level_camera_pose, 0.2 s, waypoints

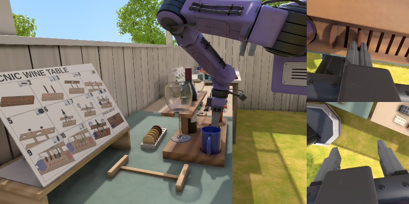R 502 28 1121, -21 98 -4, -17 1 98, 70. L 245 307 807, -12 99 5, 36 0 93, 5. Base. Camera 1153, -1 24 97, 100 5 0
R625507530479598496483501598070 L561577452488599505536500593005 B500500500

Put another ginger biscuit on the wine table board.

L561578452488599505536500593006
